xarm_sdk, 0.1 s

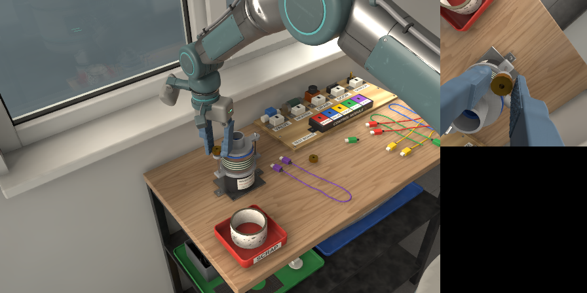R 728 44 148, 0 0 -100, 88 48 0, 30. Camera 25 460 783, 67 -42 -61, -58 -81 -8
arm.set_servo_cartesian([728.4, 43.9, 148.2, -179.9, 0.0, 118.6])
arm.set_gripper_position(284)

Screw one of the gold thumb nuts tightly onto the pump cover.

arm.set_servo_cartesian([722.6, 49.6, 148.1, -179.9, -0.1, 148.3])
